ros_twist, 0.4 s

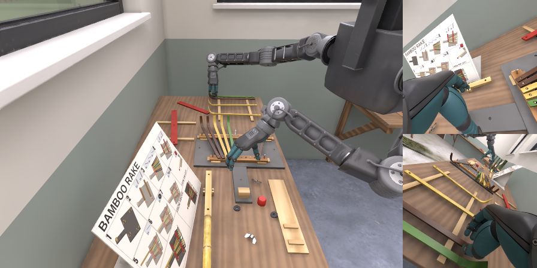R 376 -689 32, 0 0 -100, 35 94 0, 17, tips 15 31 125, 24 63 125, 6 63 125, -10 40 66. L 548 60 100, 0 0 -100, -100 0 0, 96, tips 15 12 123, 21 -106 124, 4 -106 125, -13 -107 122. Base. Camera 904 669 650, -26 -80 -54, -95 31 0

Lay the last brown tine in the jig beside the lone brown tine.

right_twist: {linear: {x: 0.000, y: 0.001, z: -0.008}, angular: {x: 0.00, y: 0.00, z: 0.00}}
right_gripper: {position: 0.017}
right_thumb: {thumb_x: 0.000, thumb_y: 0.000, thumb_z: 0.000}
right_index: {index_x: 0.000, index_y: 0.000, index_z: 0.000}
right_middle: {middle_x: 0.000, middle_y: 0.000, middle_z: 0.000}
right_ring: {ring_x: 0.000, ring_y: 0.000, ring_z: 0.000}
left_twist: {linear: {x: 0.000, y: 0.000, z: 0.000}, angular: {x: 0.00, y: 0.00, z: 0.00}}
left_gripper: {position: 0.096}
left_thumb: {thumb_x: 0.000, thumb_y: 0.000, thumb_z: 0.000}
left_index: {index_x: 0.000, index_y: 0.000, index_z: 0.000}
left_middle: {middle_x: 0.000, middle_y: 0.000, middle_z: 0.000}
left_ring: {ring_x: 0.000, ring_y: 0.000, ring_z: 0.000}
cmd_vel: {linear: {x: 0.000, y: 0.000}, angular: {z: 0.000}}
